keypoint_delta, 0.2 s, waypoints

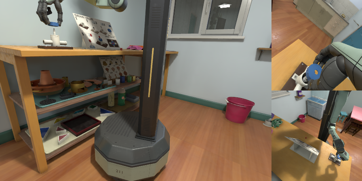R -493 -114 866, 0 100 1, -53 0 -85, 48, tips 20 22 149, 31 88 150, 8 89 150, -14 52 68. Base. Camera 836, 2 31 95, 100 -5 0

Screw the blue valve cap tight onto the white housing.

R499507501493499487508499512t501519496i499491498m500490498r500500500 B500500500
